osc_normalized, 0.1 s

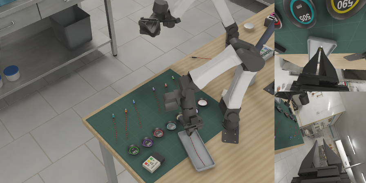R 438 -2 234, 15 98 12, 9 -13 99, 18. L 230 395 28, -19 35 -92, -88 -48 0, 7. Camera 174 1336 1187, 19 -69 -69, -98 -20 -7

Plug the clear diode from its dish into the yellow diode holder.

[0.000, 0.000, 0.000, 0.000, 0.000, 0.000, 0.52, -0.005, 0.005, -0.018, 0.002, 0.010, 0.009, 0.90]
